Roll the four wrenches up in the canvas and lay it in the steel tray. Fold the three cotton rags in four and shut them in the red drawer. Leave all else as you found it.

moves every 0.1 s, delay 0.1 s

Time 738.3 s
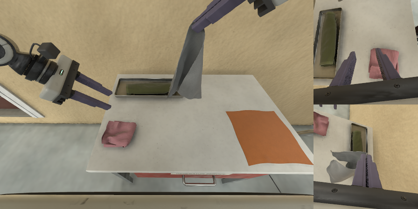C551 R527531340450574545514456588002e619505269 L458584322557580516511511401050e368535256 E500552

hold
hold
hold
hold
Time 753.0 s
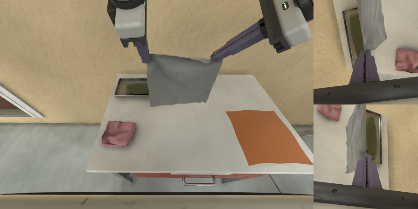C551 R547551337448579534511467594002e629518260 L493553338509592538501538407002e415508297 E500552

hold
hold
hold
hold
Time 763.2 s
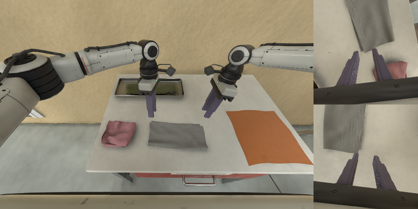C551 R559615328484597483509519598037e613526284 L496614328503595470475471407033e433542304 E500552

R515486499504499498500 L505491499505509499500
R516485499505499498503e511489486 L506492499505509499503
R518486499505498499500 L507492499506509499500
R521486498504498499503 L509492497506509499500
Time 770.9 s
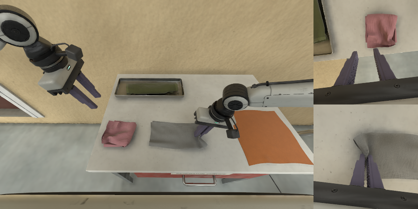C551 R548630308487599501401487510006e618531279 L443588324518598509499509400039e375530269 E500552

hold
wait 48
R498499500500500500500
R498496499
R500492499500500499500
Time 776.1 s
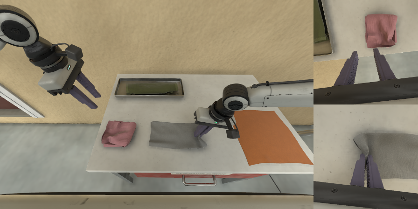C551 R547630308487599501401487510006e618531279 L443588324518598509499509400039e375530269 E500552

R501489499499500498500
R500487500499500498495
R499487501500500498500e496489503
R498487500500500498500e496490503
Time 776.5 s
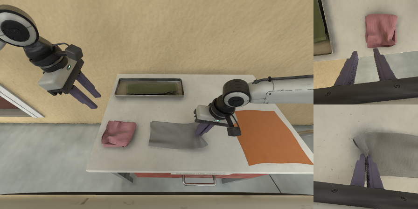C551 R547625307489599500401489510005e617527279 L443588324518598509499509400039e375529269 E500552

R497487500500500498500
R496488501
R495489501500500499500
R496492500499500499500
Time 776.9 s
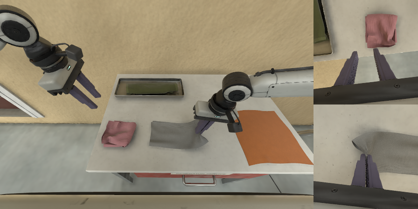C551 R546620308491600500401491510003e616525281 L443589324518598509499509400039e375530269 E500552

R497494500499500499500
hold
hold
R500500500
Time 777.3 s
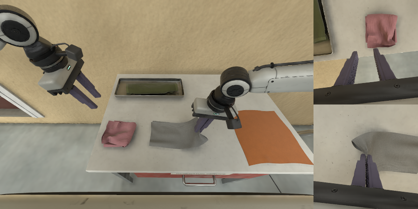C551 R545618308493600500401493510003e615524281 L443589324518598509499509400039e375530269 E500552

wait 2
R497497500501500498500
R494493500501500497500
R491488500500500496500
R488486501499500495500
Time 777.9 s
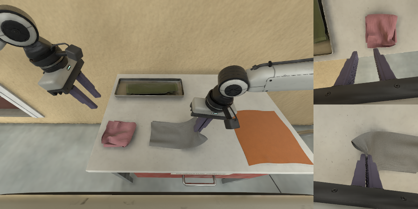C551 R543616308496600500401496510003e611522284 L443589324518598509499509400039e375530269 E500552

R486487501499500494500
R484489501500500494500
R484493500500500494500
R483496500500500494500e469491516
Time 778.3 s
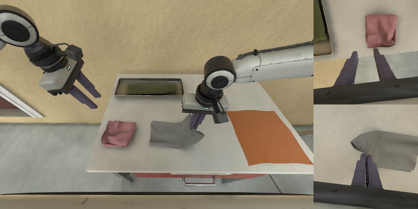C551 R537610308504600500401504510003e601518291 L443589324517598509499509400039e375530269 E500552

R482499501500500493500
R480500501500500493500
R480500501500500493500
R480500501500500493500
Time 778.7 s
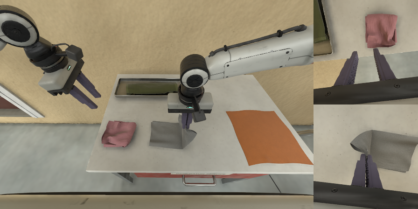C551 R529610308515599499402515510003e585516298 L443589324517598509499509400039e375530269 E500552

R480501501500500493500
R481501501500500494500
R482503501501499494500
R482506501501500494500
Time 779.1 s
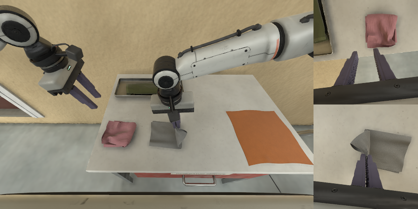C551 R520610309525597500404525510003e570517302 L443589324517598509499509400039e375530269 E500552

R483509501500500493500
R483511501500500493500e464507502
R484512501500500494500
R485513501500500494500
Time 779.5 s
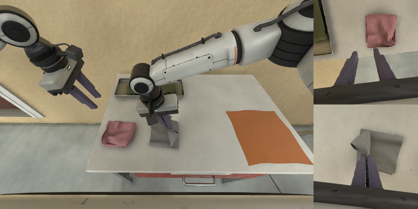C551 R513614310535594500407535510003e555521303 L443589324517598509499509400039e375530269 E500552

R486514500500500494500
R486514500500500495500
R488514501500499496500
R489513501501499497500
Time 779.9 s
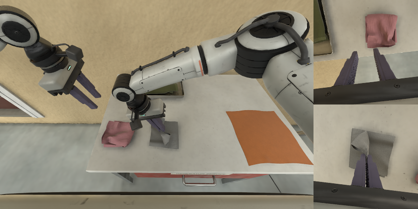C551 R506620310543590499410543510003e543528302 L443589324517598509499509400039e375530269 E500552

R492511500501500497500
R494508500
R497504500500500499500
hold
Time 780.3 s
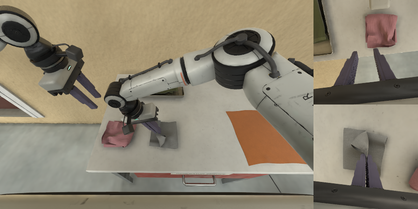C551 R503624310546589500412546510003e538531301 L443589324518598509499509400039e375530269 E500552

R500501500
hold
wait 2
R497503500500500501500
R495507500500500503510
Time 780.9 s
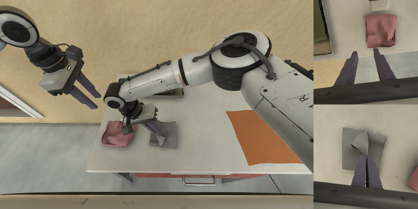C551 R503625310546589500412546510003e538532301 L443589324518598509499509400039e375530269 E500552

R496507500500500504504
R498504500500500505507
R499502499500500506500
R500501500500500507505
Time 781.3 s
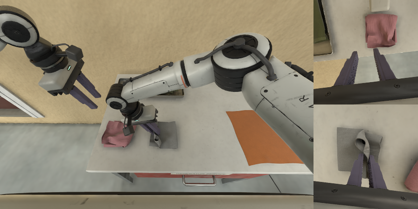C551 R501627310541591499409540509005e541532302 L443589324518598509499509400039e375530269 E500552

R501501500500500507500
R501500500500500507515
R500500499500500507500
R499501499500500507500
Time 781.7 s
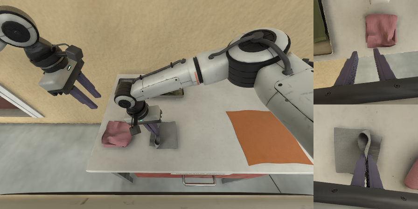C551 R502628310532595500406532509005e547531303 L443589324518598509499509400039e375530269 E500552

R496501498500500507500
R493501497500500507500
R491501497500500507500
R489501498500500506500
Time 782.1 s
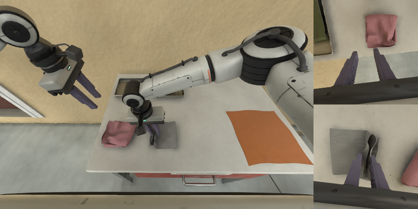C551 R499628309520598500402520509020e554531304 L443589324518598509499509400039e375530269 E500552

R486500497500500505500
R484500497500500504500
R480500498500500504500
R477500499500500503500
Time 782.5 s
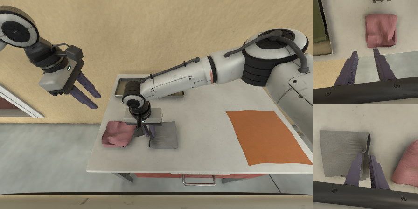C551 R494628308514599500401514509020e554532304 L443589324518598509499509400039e375530269 E500552

R482499500500500503500
R490497500500500503503
R497491501500500504500
R499485501500500505505
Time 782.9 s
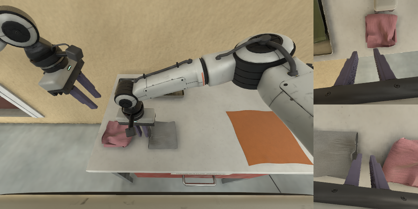C551 R487628308509600500401509509020e550533303 L443589324518598509499509400039e375530269 E500552

R499481502500500505500
R500480502500500504500
R500482502500500503500
R500486501499500502500e506491500
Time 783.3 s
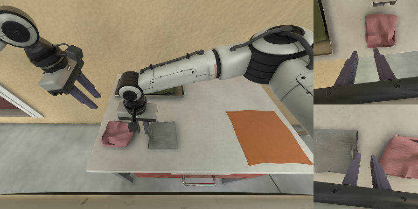C551 R486619309501600501400501509025e557529304 L443589324518598509499509400039e375530269 E500552

R500492501 Le500501500
R500497501500500501500
hold
hold
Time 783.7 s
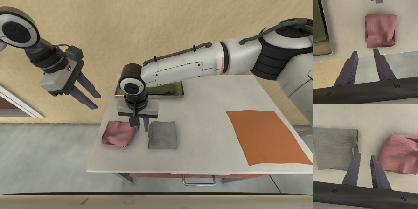C551 R486616309499600500400499509025e559527304 L443589324518598509499509400039e375530269 E500552

R508497501500503499504
R516494502500507499510
R525489503500510500500e525487498
R532486504500513500517
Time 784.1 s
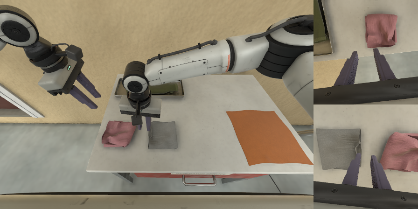C551 R491614309500600500401500516025e565525303 L443589324518598509499509400039e375530269 E500552

R536485504500515500500
R539486503500515500507
R541489503499515500500
R541492502499516500508e537491488
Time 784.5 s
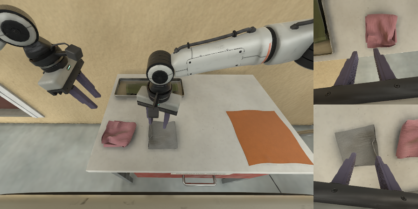C551 R507607311499600501407499538049e582520300 L443588324518598509499509400039e375530269 E500552

R541496501499516499500
R541499500500516499509
R542501499500516499500
R542501499500516499510
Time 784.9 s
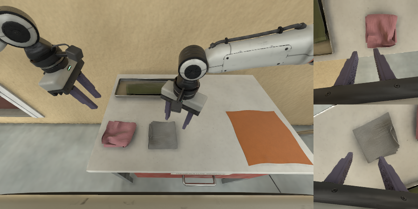C551 R525606311499600500419499559066e598519293 L443589324518598509499509400039e375530269 E500552

R543501498500516500500e534499477
R543502498499515500509e535499474
R543502498499515499500
R543503498500516499509
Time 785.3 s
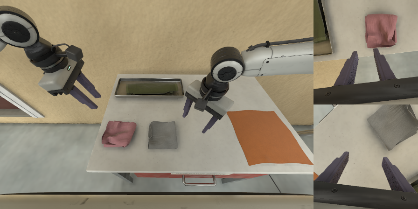C551 R544607310499600500436499577085e613519282 L443589324518598509499509400039e375530269 E500552

R543503498500516499500
R543503498500515499510
R542504498500515499500
R542505498500516500508e520505469
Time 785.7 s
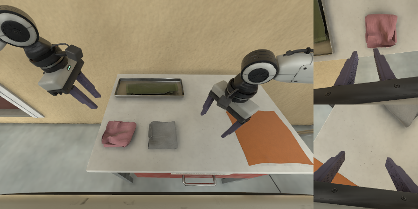C551 R560608309500600501453499588104e623522271 L443589324518598509499509400039e375530269 E500552

R542505499500516500500
R541505499500515499505
R544510498499514499500
R545516498499514500506
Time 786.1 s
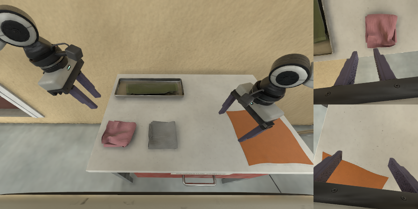C551 R581610308500600501478499598117e633527254 L443589324518598509499509400039e375530269 E500552

R541521499500514499500
R533524499500513499500
R519527500500509499500
R508529500500505500500
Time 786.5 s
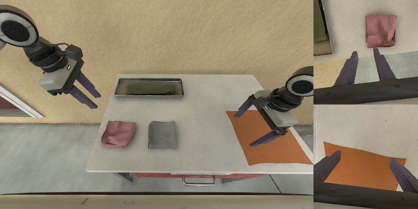C551 R597620307500600500498500600123e635531247 L443588324518598509499509400039e375530269 E500552

R501526500
R500521500
R499512500501500499500
hold
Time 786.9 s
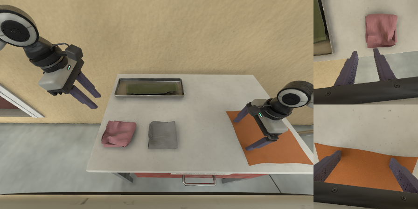C551 R598630307499600500501500600123e635533249 L443589324518598509499509400039e375530269 E500552

R499501500
hold
hold
R497501501
R494501501
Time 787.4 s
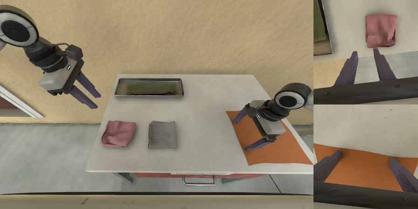C551 R597631307500600500501500600123e634533250 L443589324518598509499509400039e375530269 E500552

R490501502
R487501502
R486501503
R485501503
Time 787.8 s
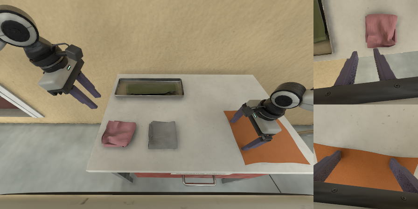C551 R593631308501600500501500600123e633532254 L443589324518598509499509400039e375530269 E500552

R484501503
R484501503
R485501503
R486501502
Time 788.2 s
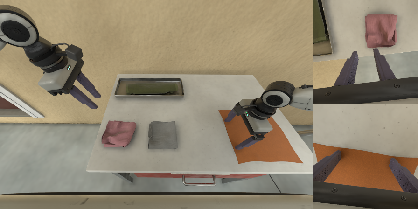C551 R587631309501600500501500600123e631532259 L443589324518598509499509400039e375530269 E500552

R489501502
R492501502
hold
R498501500
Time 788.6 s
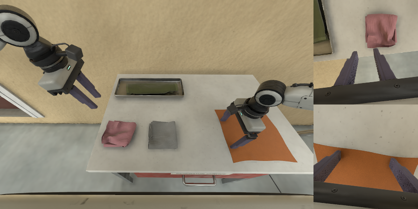C551 R583631310501600500501500600123e630532261 L443589324518598509499509400039e375530269 E500552

hold
hold
R494501501
R488501502
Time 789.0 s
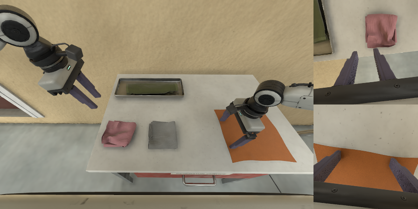C551 R582631310501600500501500600123e630532262 L443588324518598509499509400039e375530270 E500552

R482501503
R477501504
R474501505
R472501505
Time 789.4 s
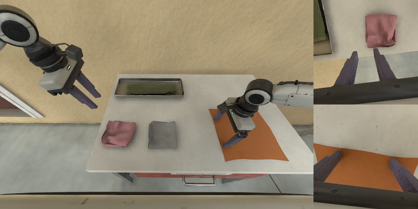C551 R573631312501600500501500600123e626533269 L443589324518598509499509400039e375530269 E500552

R471501505e485499521
R471501505e485499520
R471501505501500501500e483499520
R471501505
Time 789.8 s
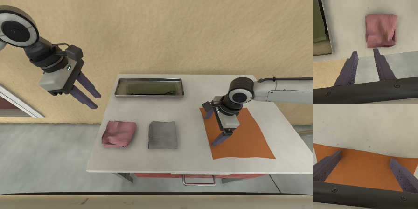C551 R561631314501600500501500600123e619532278 L443589324517598509499509400039e375530270 E500552

R471501505
R471501505
R471501504
R471501505
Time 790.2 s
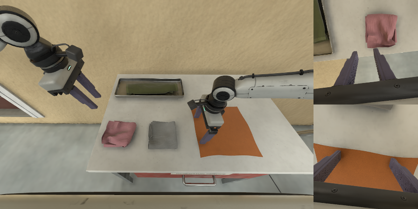C551 R550631316501600500501500600123e612533284 L443589324517598509499509400039e375530270 E500552

R472501505
R475501504
R480501503
R485501503e490498507
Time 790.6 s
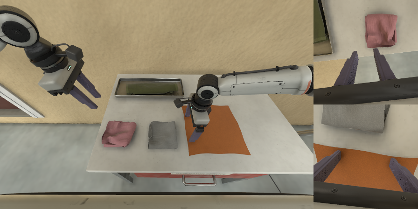C551 R538631318501600500501500600123e602535292 L443589324517598509499509400039e375530269 E500552

R492501502
hold
hold
R500493501 L508502502499500499500
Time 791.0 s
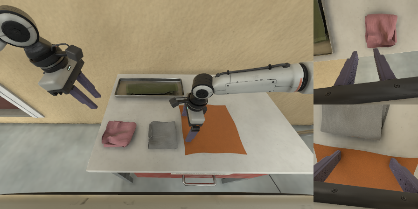C551 R536631318500600500501500600123e601534293 L443589324518598509499509400039e375530269 E500552

R501484501500500501495 L517504505
R504479502 L526507507499500498500
R507479503500500500486 L533508508499500497500
R511482505 L537510511499500497500
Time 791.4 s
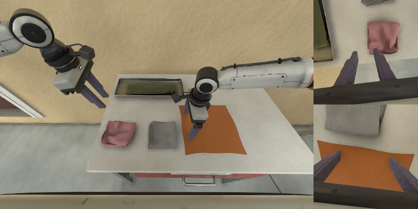C551 R538624319499600500501500600123e603531292 L452591326520598507500507400039e378530274 E500552

R515486507500500500477 L539510513
R521490510 L540510514499500499500
R526491513500500500490 L540510515499500498500
R529492515e513494489 L540511515
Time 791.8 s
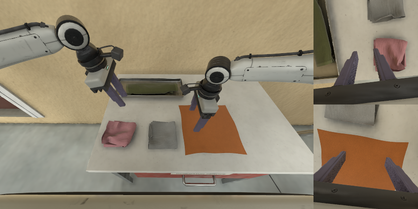C551 R547618323499600500501500600089e609528287 L471596333523597505500505400039e392533289 E500552

R531493516500501499490 L540511515500500498503
R532495516 L540511514e531503519
R532497516500500500491 L539511513500500499500e532503517
R531498516 L539511511500500498500e534505516
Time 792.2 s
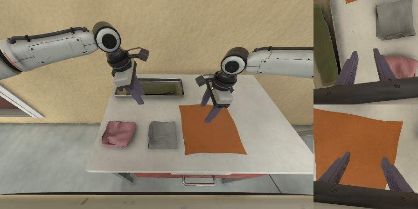C551 R560615330500600500501500600070e615527282 L489601339524597504500504400039e407535298 E500552

R530498515501500500494 L540512510499500498500
R528499513501500501500 L540513509
R526501513500500502493 L539513507
R525502513500500503500 L539514506500500500500
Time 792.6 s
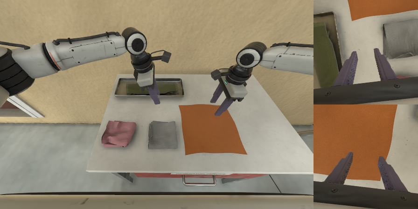C551 R573615336497600500501500600057e618528278 L506606342526597502499503400042e424538303 E500552

R525502513500500503494 L539515506499500500500
R525504512500500503500 L540516506
R525505512500500502494e503501497 L540516505500500499500e542506501
R523505511501500502500 L537515503500500499500
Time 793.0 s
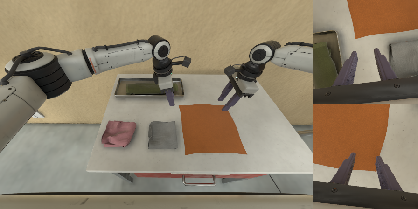C551 R584617341493600500501500600045e620530276 L524613345526597501499501400042e443542305 E500552

R521505511501500502497 L534513502500500500500
R517505508500500502500 L527512502500500500500
R512504506 L520508502
R505502503 L510504501
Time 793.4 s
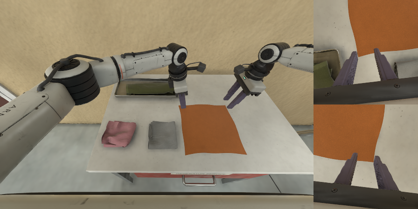C551 R591619345490599500501500600042e620532276 L535619345526597500499500400042e457545302 E500552

L503501500
L500500500500500500500
hold
hold
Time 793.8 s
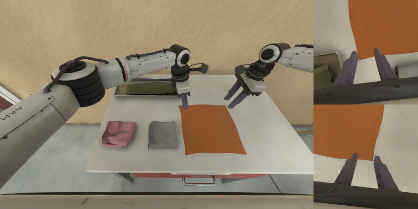C551 R592619345490600500501500600042e621532276 L537619345526597500499500400042e458546302 E500552

R500502502 L500502502
R500505503 L499504503500500500497
R500508503499500499500 L500507504
R500510504499500498497 L500509505499500500500
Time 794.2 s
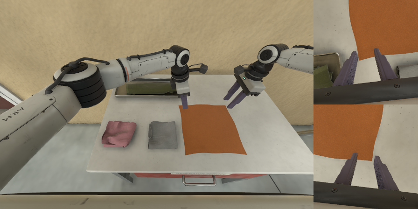C551 R592621346491600500501500600042e619533277 L536621346526597500499500400039e460547302 E500552

R501512504499500498500 L500511504
R501512503499500498500 L500512503499500500500
R500512502500500498500 L500512502
R500513501500500498500 L501511501
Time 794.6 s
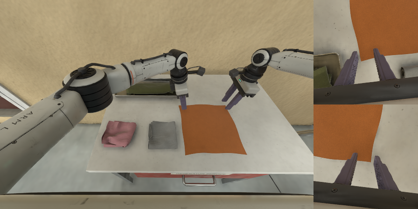C551 R592626347494600498501502600042e617535280 L536626348526597498499498400039e463549300 E500552

R501512500500500499496 L500512501500500500500
R500510501 L500511501
R500509500500500500500 L500509500
R500507500 L500507500
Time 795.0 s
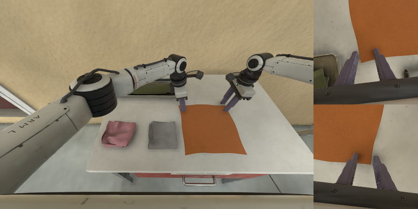C551 R592630348494600498501502600038e616537281 L536630348526597498499498400039e465551299 E500552

hold
hold
R500503500500500500497 L500503500500500500497
R500503499 L500503499500500500493
R500503498
